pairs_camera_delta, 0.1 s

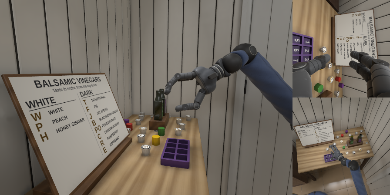R 106 2 620, -86 51 -6, -52 -85 9, 53, tips 0 -42 177, 15 34 178, -15 34 178. Base. Camera 1145, 0 -99 -15

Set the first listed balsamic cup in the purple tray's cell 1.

position x=+19 y=+8 z=+48 rotation rx=+8.2 ry=+0.7 rz=-1.5 grip=-8 thumb thumb_x=+0 thumb_y=+9 thumb_z=-1 index index_x=+0 index_y=-4 index_z=-1 middle middle_x=+0 middle_y=-4 middle_z=-1 | base forward=+0 left=+0 turn_left=+0.0
